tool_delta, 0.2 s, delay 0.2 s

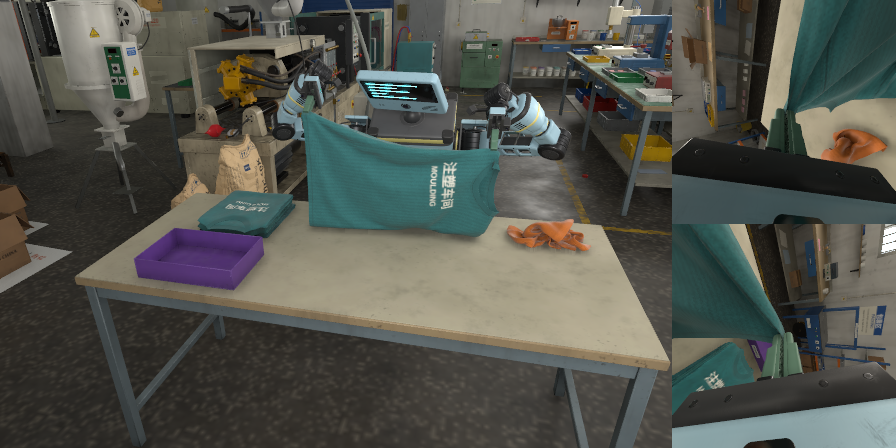R -112 347 1663, -23 49 -84, -13 -87 -47, 2. L 495 449 1494, -21 65 -73, 17 76 62, 2. Base. Camera 788, -1 43 90, 100 3 0

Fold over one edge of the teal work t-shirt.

R500484567513500500499 L500503568490500499498 B500500500
